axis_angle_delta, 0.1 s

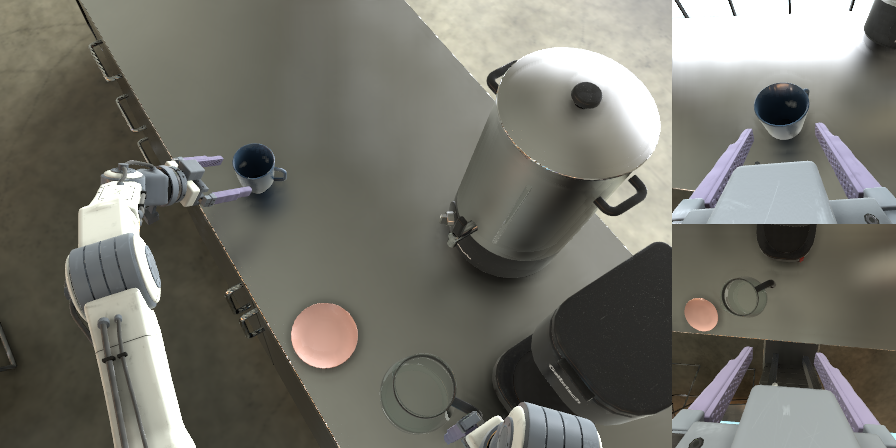R 599 113 348, 0 0 -100, 0 -100 0, 80. L 574 764 96, 75 13 -64, 17 -99 0, 80. Camera 426 171 1084, 24 36 -90, 85 -52 2

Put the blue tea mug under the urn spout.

right position: 0.0 0.0 0.0
left position: 2.8 0.5 -3.3; rotation: 0.63 -0.23 0.74 0.1
